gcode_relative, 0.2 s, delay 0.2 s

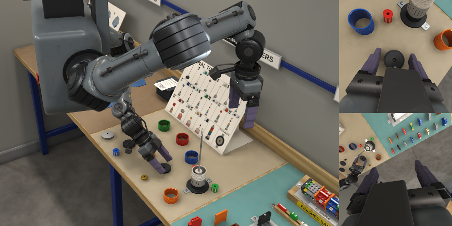R 446 -295 488, 0 0 -100, 0 -100 0, 94. L 332 63 30, 55 -40 -73, -59 -81 0, 72. Base. Camera -47 -1212 1160, 24 80 -55, 96 -28 3

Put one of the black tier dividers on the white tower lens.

T2 G91 G1 X-0.1 Y0.1 Z-0.8 A0.0 B0.0 C0.0 S52.6
